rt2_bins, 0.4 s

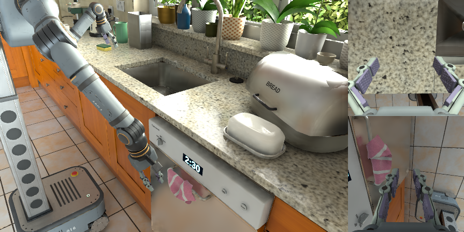R 213 -719 778, 29 -10 -95, -96 0 -29, 30. L 535 217 1008, 34 0 -94, 0 -100 0, 106. Camera -155 -1275 1405, 55 68 -48, 79 -61 3

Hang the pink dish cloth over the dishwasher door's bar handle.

0 127 128 128 129 127 127 182 128 128 128 128 128 128 0
